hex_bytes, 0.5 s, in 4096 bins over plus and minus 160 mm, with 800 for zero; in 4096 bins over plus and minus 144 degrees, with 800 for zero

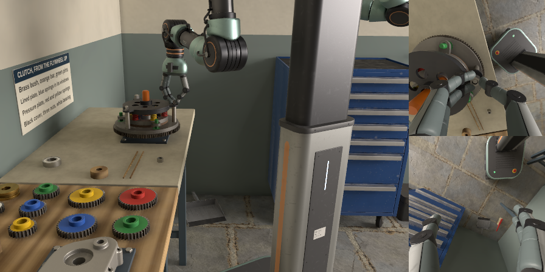R 420 228 1573, 0 100 0, -88 0 -48, 126, tips 0 -75 146, 12 74 147, -12 74 147. L -102 317 1315, -3 100 1, 92 3 -39, 4, tips 0 11 144, 12 -10 145, -12 -10 145. Base. Camera 455, 0 32 95, 100 -1 0

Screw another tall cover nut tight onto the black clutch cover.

8048017FF8008008000008008008008008008008008008007D77E9804804818B7FFFF80082981C8007D981B8007CB81F800800800
